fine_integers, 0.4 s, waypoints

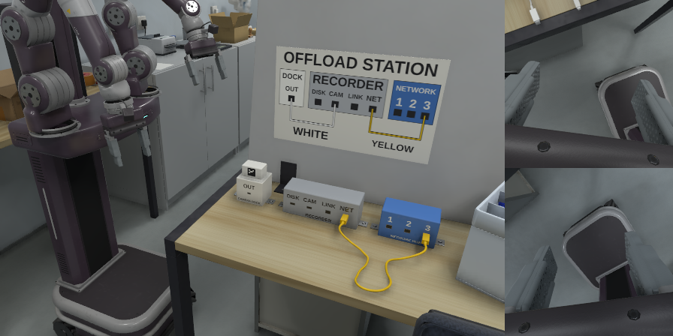R 294 -164 152, 12 2 -99, -42 -90 -7, 70. L 310 229 272, 40 -18 -90, -51 -86 -5, 94. Base. Camera 964 -903 588, -36 82 -44, 91 41 0
29356,-16373,15173,-30170,6782,-1758,7006,31027,22929,27164,28869,-8063,6779,9400,0,0,0

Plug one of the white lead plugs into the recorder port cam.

29366,-16408,15161,-30139,6798,-1713,7006,30953,22820,27213,28881,-8072,6788,9400,481,2875,-565
